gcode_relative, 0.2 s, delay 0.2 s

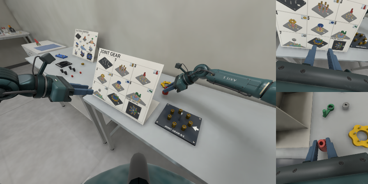R 595 -169 919, 30 62 -72, 91 -42 1, 23. L 430 208 1044, 61 -55 -57, -67 -74 0, 32. Base. Camera 115 0 1295, 77 0 -64, 1 -100 0

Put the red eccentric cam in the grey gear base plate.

T1 G91 G1 X-12.1 Y-2.9 Z5.8 A-0.1 B0.3 C-8.3 S0.3
